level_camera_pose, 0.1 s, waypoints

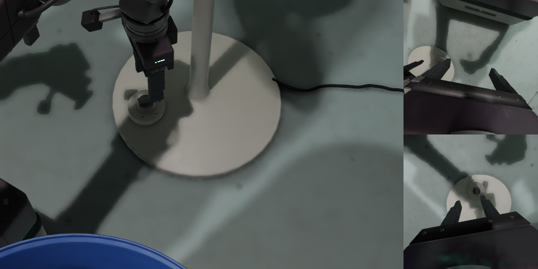R -50 938 602, 0 100 -1, -38 1 92, 55. L -272 795 616, 0 100 0, -86 0 51, 110. Camera 1095, 4 88 47, 100 -4 0
R488734401500600499462501592055 L432699404500600500414500551110

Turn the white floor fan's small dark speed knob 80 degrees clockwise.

R485746405500600500467500594052
